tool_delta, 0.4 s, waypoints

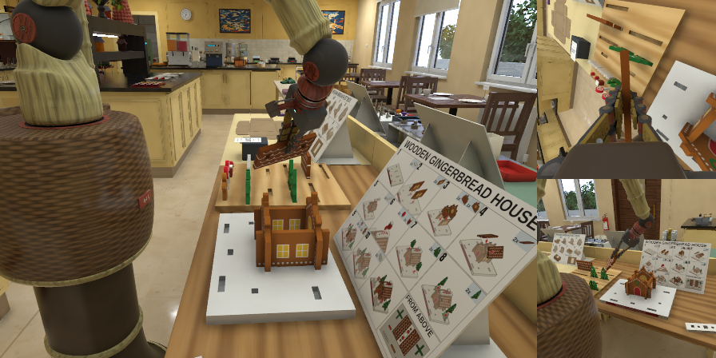R 51 223 841, -19 72 66, 40 67 -62, 11. Base. Camera 445, 0 35 94, 100 -1 0

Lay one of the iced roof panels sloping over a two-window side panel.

R452571443517517533489 B500500500
